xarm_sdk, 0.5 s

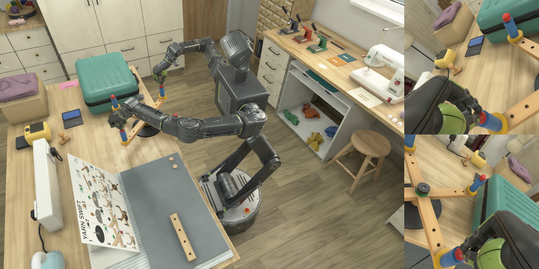R 349 -372 182, 2 0 -100, 100 -4 2, 0, tips 15 42 123, 24 51 126, 6 49 124, -10 41 61, -22 40 55. L 619 -61 177, 2 -2 -100, -72 69 -3, 0, tips 16 -45 123, 25 -57 127, 6 -46 123, -10 -41 61, -21 -40 55. Base. Camera 533 998 1150, -21 -66 -72, -95 31 0
right.set_servo_cartesian([348.8, -371.7, 182.4, 178.9, 0.1, 87.8])
right.set_gripper_position(0)
right.move_thumb(15.3, 42.2, 123.4)
right.move_index(24.5, 50.6, 125.8)
right.move_middle(6.1, 48.8, 124.0)
right.move_ring(-10.1, 41.3, 61.2)
right.move_little(-21.8, 40.3, 55.3)
left.set_servo_cartesian([618.9, -61.3, 176.8, -178.1, -0.1, -133.5])
left.set_gripper_position(0)
left.move_thumb(16.0, -44.9, 123.0)
left.move_index(25.0, -57.1, 126.6)
left.move_middle(6.0, -46.4, 123.2)
left.move_ring(-9.8, -41.2, 61.0)
left.move_little(-21.0, -40.4, 55.2)
base.move(0.0, 0.0, 0.0)

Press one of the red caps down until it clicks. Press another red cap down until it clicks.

right.set_servo_cartesian([349.5, -374.8, 177.5, 180.6, 0.1, 87.8])
right.move_thumb(15.3, 47.8, 121.7)
right.move_index(22.1, 45.9, 123.4)
right.move_middle(6.0, 47.5, 123.4)
right.move_ring(-10.2, 41.5, 61.2)
right.move_little(-21.4, 40.3, 55.2)
left.set_servo_cartesian([620.1, -62.8, 170.1, -180.1, -0.2, -133.7])
left.move_thumb(15.3, -49.0, 122.5)
left.move_index(23.0, -50.8, 124.4)
left.move_middle(6.0, -45.2, 123.5)
left.move_ring(-9.9, -41.0, 61.5)
left.move_little(-20.6, -39.9, 55.3)
base.move(0.1, -0.2, 0.0)
